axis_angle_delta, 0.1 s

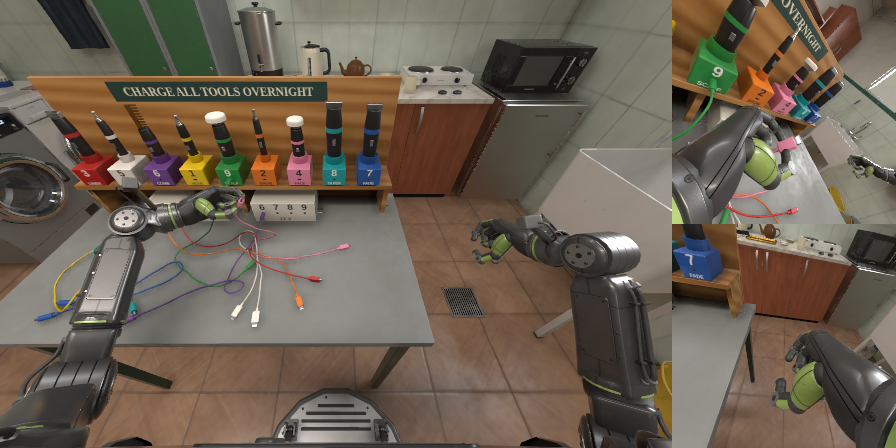R 448 -338 114, 17 43 -89, 96 -28 5, 17, tips 17 25 107, 17 69 107, 6 44 74, -10 40 66, -21 39 60. L 517 229 191, -11 -98 -17, -99 11 0, 5, tips 19 -32 107, 18 -60 109, 7 -45 63, -10 -43 56, -22 -41 51. Base. Head 0 46. Camera 102 0 557, 70 0 -72, 0 -100 0

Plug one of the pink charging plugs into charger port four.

right position: 0.0 0.0 0.0; gripper: 1.7; thumb: 0.0 0.0 0.0; index: 0.0 0.0 0.0; middle: 0.0 0.0 -0.1; ring: 0.0 0.0 0.0; little: 0.0 0.0 -0.1
left position: -0.5 4.8 0.8; rotation: -0.35 0.03 0.94 8.0; gripper: 0.0; thumb: 0.1 -1.9 -1.2; index: 0.4 1.9 -1.3; middle: 0.0 0.0 -0.1; ring: 0.0 0.1 0.0; little: 0.0 -0.1 0.0
base: 0.0 0.0 0.0
head: -0.1 -0.1
